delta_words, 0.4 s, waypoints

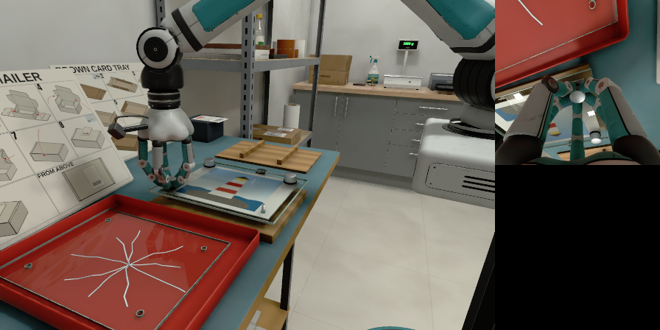R -154 253 598, 0 100 0, 14 0 99, 20, tips 0 -17 146, 17 -5 146, 11 14 146, -11 15 146, -17 -6 147. Base. Camera 315, 1 34 94, 100 -3 0

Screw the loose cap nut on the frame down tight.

R cw 48 close 15t500508496i488505494m489491493r507489493l514505492 B500501500
